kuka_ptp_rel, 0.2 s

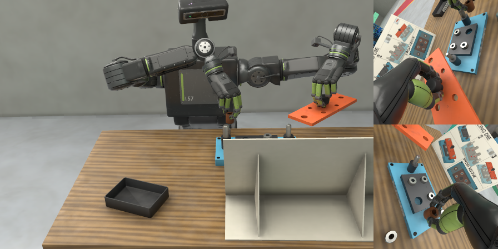R joints 109 9 -75 105 -98 83 -120, 371 113 131, -1 -1 -100, 77 64 -1, 20, tips 15 28 124, 24 63 126, 6 63 125, -10 43 56, -22 42 51. L joints -3 94 41 103 115 -89 -25, 368 412 163, 9 7 -99, -71 70 -1, 13, tips 16 -31 123, 24 -60 125, 5 -60 125, -10 -43 56, -22 -41 51. Torso joints 243. Base. Camera 1757 111 780, -89 -9 -44, -7 100 -6

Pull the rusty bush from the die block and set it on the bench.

R: PTP_REL {A1 1.79, A2 1.78, A3 -0.62, A4 4.31, A5 -0.25, A6 3.93, A7 9.97}
R: GRIP(5.2)
L: GRIP(0.0)
